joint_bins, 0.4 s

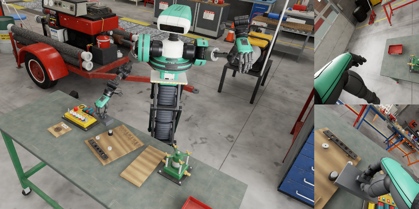R joints -24 27 23 123 11 -75 39, 345 -453 134, 2 0 -100, 75 -66 1, 9, tips 15 34 124, 24 57 126, 6 58 126, -10 42 56, -22 41 51. L joints 106 39 -51 71 61 -108 27, 537 288 643, 0 0 -100, -99 -12 0, 96, tips 15 12 123, 21 -106 124, 4 -106 125, -13 -107 122, -28 -104 102. Torso joints 442. Base. Camera 1637 -149 1103, -83 4 -55, 0 100 7

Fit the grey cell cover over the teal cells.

73 123 190 131 186 165 82 0 128 128 128 128 128 128 128 128 128 128 128 128 128 128 128 128 128 128 128 128 128 128 255 128 128 128 128 128 128 128 128 128 128 128 128 128 128 128 128 128 128 128
